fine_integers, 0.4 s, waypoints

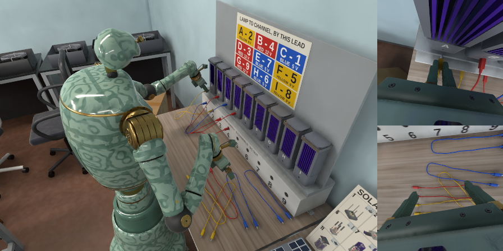R 360 -273 152, 37 1 -93, 0 -100 -1, 110. L 667 296 177, 49 -8 -87, -17 -99 0, 11. Base. Camera -108 -829 981, 38 68 -63, 85 -53 -6
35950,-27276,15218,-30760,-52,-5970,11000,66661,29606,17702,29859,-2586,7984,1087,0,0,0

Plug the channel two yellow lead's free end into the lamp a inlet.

35966,-27288,15211,-30762,-53,-5971,11000,68056,29418,17885,29895,-2571,7791,530,5,0,1
